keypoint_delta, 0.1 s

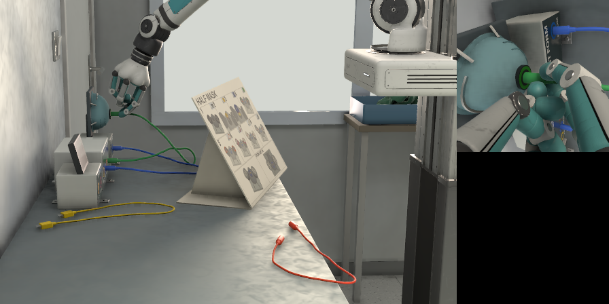R -316 350 2117, -44 90 2, 45 24 -86, 25, tips 0 31 91, 20 -2 150, 12 16 151, 8 -5 125, 18 4 106. Base. Camera 515, 0 22 98, 100 -1 0

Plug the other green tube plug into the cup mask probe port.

R506503501501501495496498506t500496509i489502495m494487494r502491490l503505489 B500500500
